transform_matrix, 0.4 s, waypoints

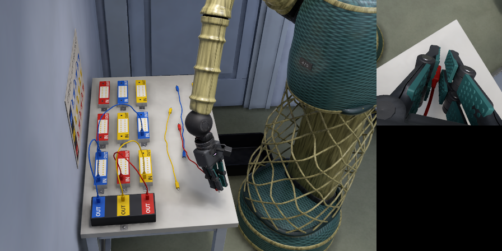R 706 136 93, -9 43 -90, 98 21 0, 11. Camera 1384 810 1219, -46 -58 -68, -81 59 4
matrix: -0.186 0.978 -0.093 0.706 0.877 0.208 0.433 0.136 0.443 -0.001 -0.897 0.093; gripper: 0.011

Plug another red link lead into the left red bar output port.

matrix: -0.454 0.889 -0.053 0.761 0.883 0.457 0.105 0.047 0.117 0.001 -0.993 0.096; gripper: 0.000
